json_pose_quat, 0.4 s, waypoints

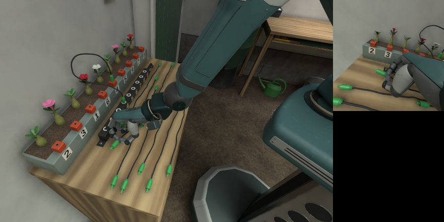R 408 492 892, -10 48 -87, 92 37 10, 0, tips 18 37 106, 20 51 107, 6 44 64. Base. Camera 112 580 1335, 50 -47 -72, -64 -77 6
{"arm": {"position": [0.408, 0.492, 0.892], "rotation": [0.178, -0.533, -0.808, -0.179], "gripper": 0.000, "thumb": [0.018, 0.037, 0.106], "index": [0.020, 0.051, 0.107], "middle": [0.006, 0.044, 0.064]}, "base": [0.000, 0.000, 0.000]}

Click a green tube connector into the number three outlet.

{"arm": {"position": [0.424, 0.459, 0.924], "rotation": [-0.014, -0.387, -0.902, -0.194], "thumb": [0.019, 0.045, 0.102], "index": [0.021, 0.044, 0.103], "middle": [0.006, 0.045, 0.063]}}
